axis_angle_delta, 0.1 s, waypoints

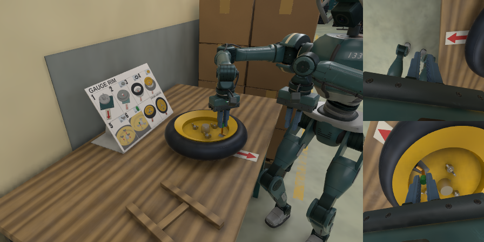R 530 -186 122, 1 0 -100, 97 -25 1, 13. L 440 42 184, 0 -1 -100, 15 -99 1, 14. Base. Camera 1141 376 584, -52 -71 -48, -80 60 -2

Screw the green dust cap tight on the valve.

right position: 0.0 -0.1 0.0; rotation: 0.09 0.00 1.00 0.6; gripper: 0.1
left position: 0.0 -0.1 -0.1; rotation: -0.26 -0.96 -0.06 0.4
base: 0.0 0.0 0.0
